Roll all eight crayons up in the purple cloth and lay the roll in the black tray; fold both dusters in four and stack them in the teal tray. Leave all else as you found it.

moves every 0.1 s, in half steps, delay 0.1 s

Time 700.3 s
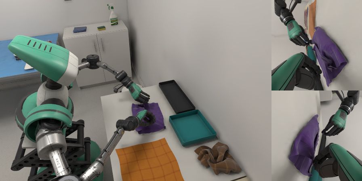C539 R511688409574567507496495600000t513548621i519556626m503553624r488549622l472550609e435655310 L506688458574567507487505599000t514457622i522446626m504447625r488449622l473447609e412657539

Lt501502502i499503500m500502500
hold
Lt501497501
R500500500 Lt501496501m500501500
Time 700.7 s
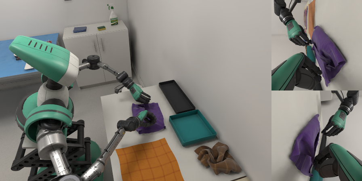C539 R512689409574567507496495600000t513548621i519556626m503553624r488549622l472550609e435654310 L507689458574567507487505599000t514461624i522448626m504449625r488449622l473447609e412658539

Lt501497499i500501499m500502499
Lt502490496i499505498m501503499
Lt501497499i500501500m500501500
Lt501496499i500500499
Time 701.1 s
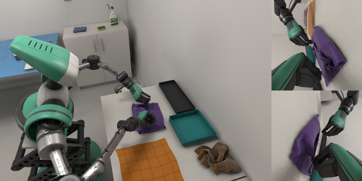C539 R512689409574567507496495600000t513548621i519556626m503553624r488549622l472550609e435654310 L507689458574567507487505599000t514460625i521451625m504450625r488449622l473447609e412658539

hold
Lt501497499
Lt501498499i500499501
hold
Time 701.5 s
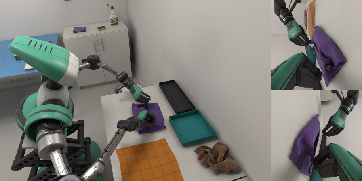C539 R512689409574567507496495600000t513548621i519556626m503553624r488549622l472550609e435654310 L507689458574567507487505599000t514461625i521452625m504451625r488449622l473447609e412658539

Lt501496499i500499500
Lt501496498i500502499m501500499
Lt501495499
Lt501496499
Li499503499m500501500
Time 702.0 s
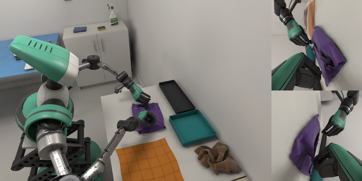C539 R512689409574567507496495600000t513548621i519556626m503553624r488549622l472550609e435654310 L507689458574567507487505599000t514459624i522449625m504450625r488449622l473447609e412658539

hold
L495494495500498502500
L492492490499498504500
L496494491
hold
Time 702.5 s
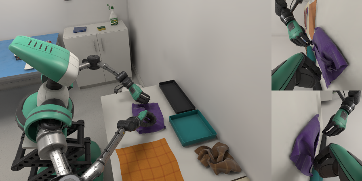C539 R512689409574567507496495600000t513548621i519556626m503553624r488549622l472550609e435654310 L506688456573568507486505599000t514459624i521449626m504450625r488449622l473447609e413658539

hold
hold
hold
L493490488499500504500i500503499
L486482474498498510500
